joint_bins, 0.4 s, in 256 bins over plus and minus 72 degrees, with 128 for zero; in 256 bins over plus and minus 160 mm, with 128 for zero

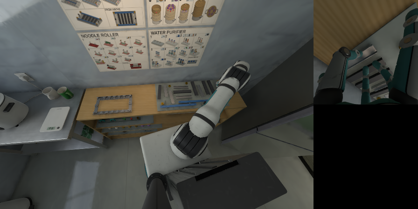R joints 58 68 50 0 62 -135, 437 -611 855, 0 1 -100, 23 97 1, 37, tips 0 -27 147, 113 -37 129, 15 22 147, -16 22 146, -112 -37 129. Torso joints 701. Base. Camera 6 163 1631, 49 -15 -86, -30 -96 0

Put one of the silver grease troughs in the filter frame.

128 132 127 129 124 129 61 128 128 128 128 128 128 128 128 128 128 128 128 128 128 128 128 128 128 128
